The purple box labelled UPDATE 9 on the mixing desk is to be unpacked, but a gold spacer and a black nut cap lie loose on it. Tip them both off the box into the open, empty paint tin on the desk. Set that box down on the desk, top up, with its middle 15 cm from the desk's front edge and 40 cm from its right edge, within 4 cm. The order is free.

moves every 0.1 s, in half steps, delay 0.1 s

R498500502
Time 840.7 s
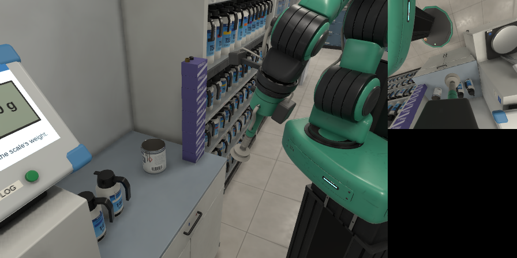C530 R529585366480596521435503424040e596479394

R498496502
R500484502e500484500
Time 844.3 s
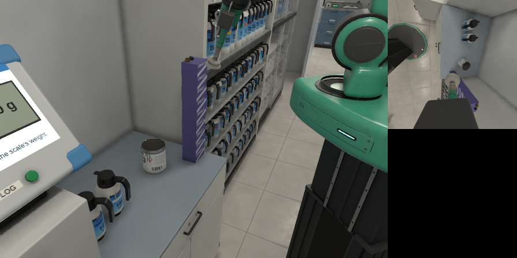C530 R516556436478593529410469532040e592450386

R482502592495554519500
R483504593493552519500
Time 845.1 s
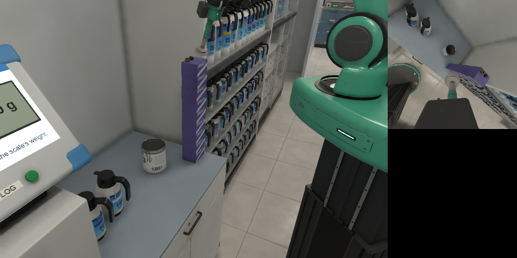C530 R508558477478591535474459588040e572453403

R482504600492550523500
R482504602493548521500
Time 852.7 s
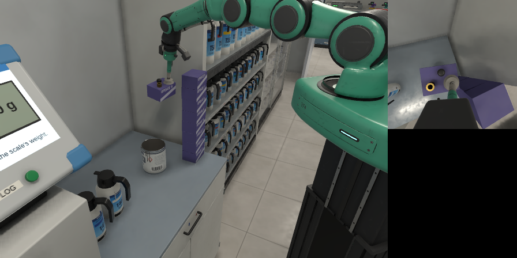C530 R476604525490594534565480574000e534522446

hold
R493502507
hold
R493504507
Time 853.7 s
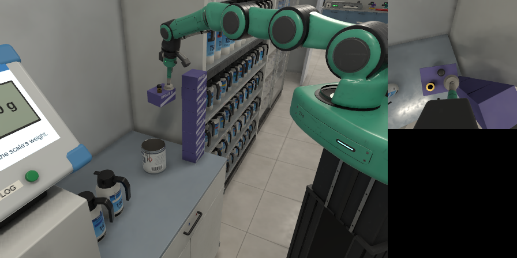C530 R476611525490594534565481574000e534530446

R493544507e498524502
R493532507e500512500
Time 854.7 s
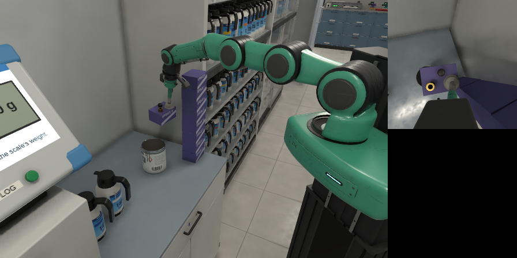C530 R476633525490594534565480574000e534552446

R493536505e500520502
R493538507e500522500
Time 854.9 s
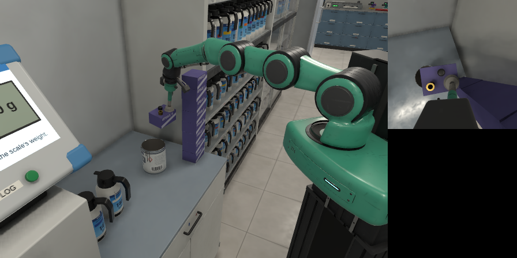C530 R476637525490594534565481574000e534556446

R493540507e500524500
R495538505e498520502
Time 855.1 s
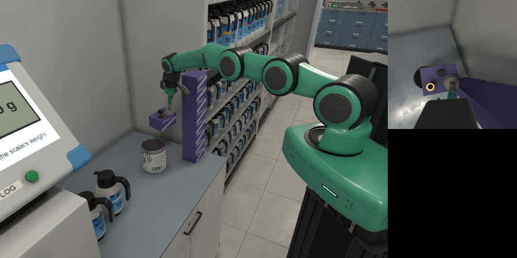C530 R476641525490594534565480574000e534560446

R495538505e500520502
R493536505e500520500
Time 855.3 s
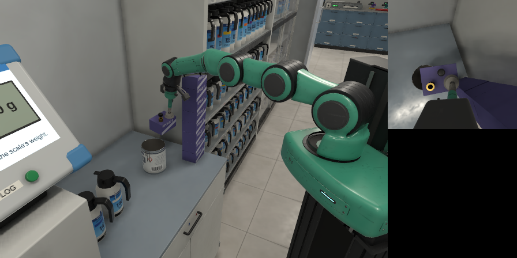C530 R476645525490594534565480574000e534564446

R493528507e500516500
R493518507e500506500
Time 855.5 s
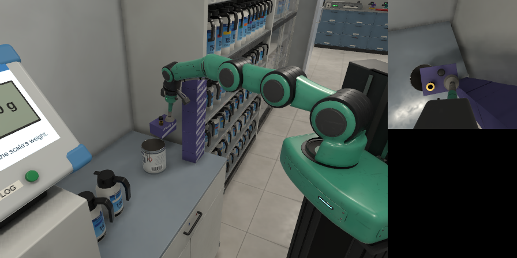C530 R476649525490594534565481574000e534568446

Re498494502
Re500486500
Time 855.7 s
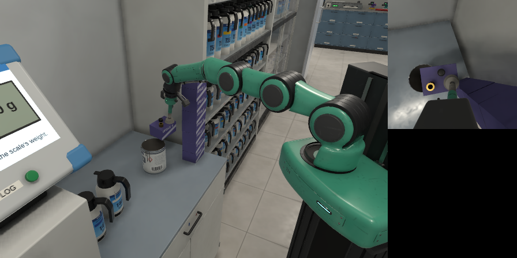C530 R475651525490594534565480574000e534571446

Re498484502
Re500486500
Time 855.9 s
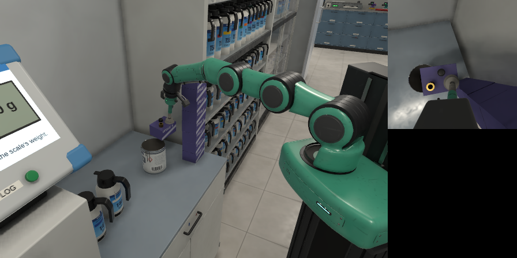C530 R475651525490593534565480574000e534571446

Re498484502
hold
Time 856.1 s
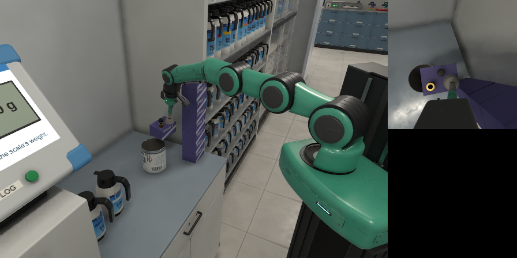C530 R475651525490593534565480574000e534571446

hold
R492502511508500499500
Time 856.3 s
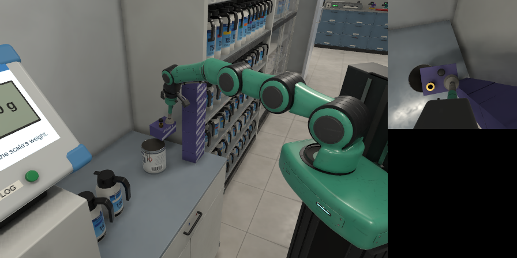C530 R475651525490594534565480574000e534571446

R489500519515500496500
R484498522519500495500
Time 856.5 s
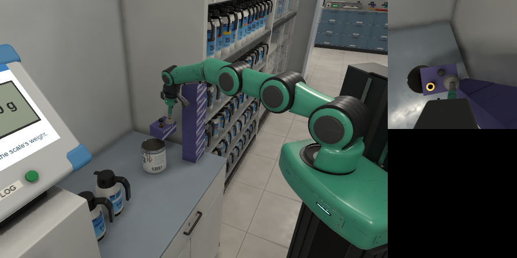C530 R475651526490592537564478573000e534570446

R484498526521502493500
R486500524520502491500
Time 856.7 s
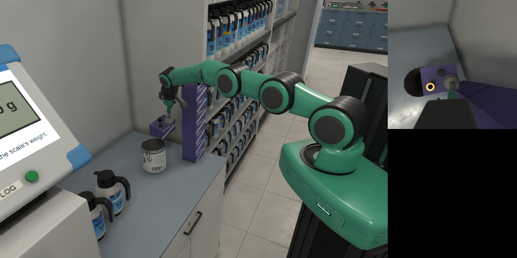C530 R474651528493590543564471571000e533571445

R486500522515500492500
R487498518515500494500
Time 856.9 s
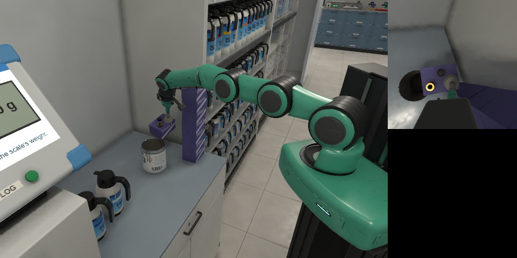C530 R474651530496587549563464569000e532575444

R489498517515502494500
R490496511517502495500
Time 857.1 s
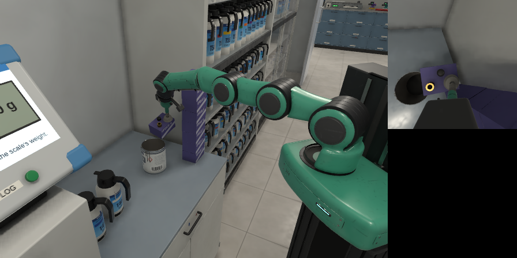C530 R473650531498585553562460567000e531577443

R491496505517500497500
R491492503517500497500
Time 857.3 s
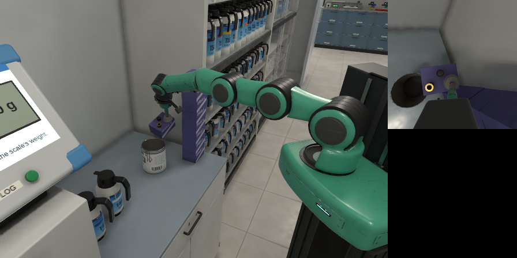C530 R473650531500581558562454564000e530577442

R496494501517500497500
R494494501515500496500
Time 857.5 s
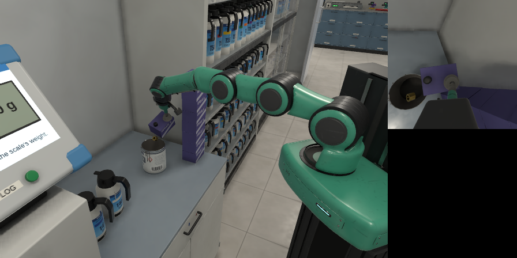C530 R473649531501578563561450561000e529574440

R494494501512500498500
R495498505510500500500
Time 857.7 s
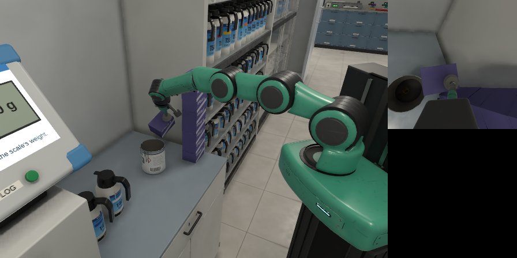C530 R472648530502575566561446558000e528572439

hold
hold
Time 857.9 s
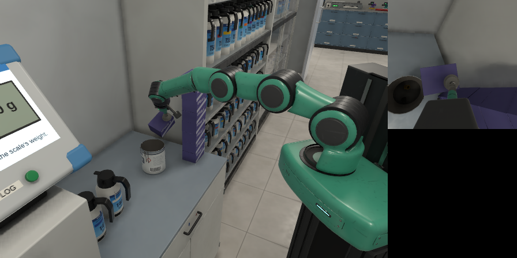C530 R472648530502573568561445557000e528571438

hold
hold
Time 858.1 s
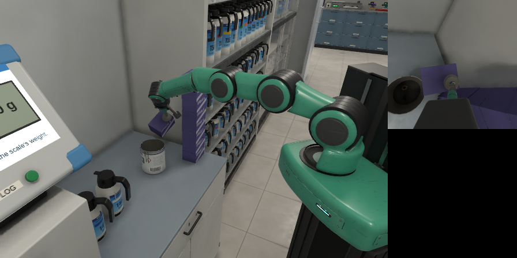C530 R472648530502573568561445557000e528571438

R497502504
R499500504
